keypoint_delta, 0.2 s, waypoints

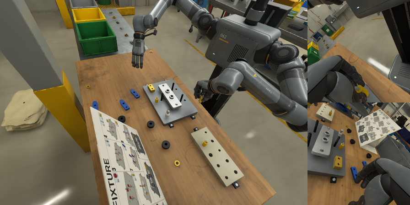R -47 495 727, 0 100 0, -9 0 -100, 40, tips 17 19 124, 26 75 125, 6 75 124, -15 75 121. L 285 502 472, -1 100 -1, 15 0 -99, 9, tips 16 -31 123, 25 -58 125, 6 -56 124, -13 -52 121. Base. Camera 626, 5 76 64, 100 -7 0

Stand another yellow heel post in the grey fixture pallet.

R500500500499500496500501505t500500500i500499500m500500500r500500500 L468510539496501511504500493t502487496i499509497m500505498r500500500 B500500500
